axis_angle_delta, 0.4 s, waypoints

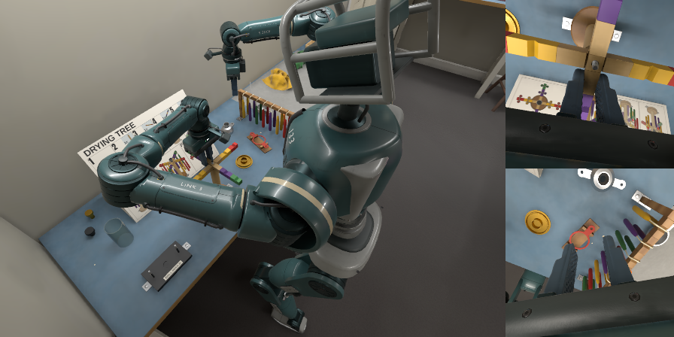R 501 -243 249, 1 0 -100, 59 -81 0, 32. L 409 63 188, 0 0 -100, 11 99 0, 15. Base. Camera -53 483 851, 36 -54 -76, -85 -53 -3

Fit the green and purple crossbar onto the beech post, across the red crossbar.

right rotation: -0.61 0.76 -0.20 0.8
left position: 0.0 0.0 -0.2; rotation: 0.46 0.17 0.87 0.8; gripper: 3.2
base: 0.0 0.0 0.0
